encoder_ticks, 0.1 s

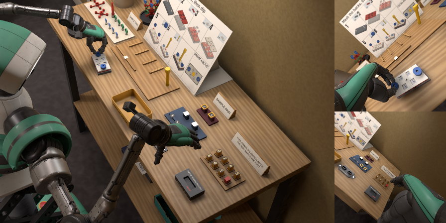R joints -48 77 107 112 95 -99 10, 363 -473 262, 0 0 -100, 100 0 0, 96, tips 15 -12 123, 21 106 124, 4 106 125, -13 107 122, -28 104 102. L joints 130 73 -120 116 77 -53 32, 534 260 45, -1 1 -100, -96 27 2, 10, tips 16 -33 124, 24 -58 126, 6 -58 125, -10 -41 62, -22 -40 56. Torso joints 179. Base. Camera -128 -1064 1292, 41 52 -75, 79 -61 1
1504,2927,3261,3320,3131,924,2159,96,15,-12,123,21,106,124,4,106,125,-13,107,122,-28,104,102,3529,2875,687,3366,2930,1450,2416,10,16,-33,124,24,-58,126,6,-58,125,-10,-41,62,-22,-40,56,179,0,0,2048

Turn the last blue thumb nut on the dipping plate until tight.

1504,2932,3261,3319,3130,923,2161,96,15,-12,123,21,106,124,4,106,125,-13,107,122,-28,104,102,3489,2873,707,3274,3184,1499,1967,9,15,-33,124,24,-57,125,6,-59,125,-10,-41,63,-21,-40,57,179,0,0,2048
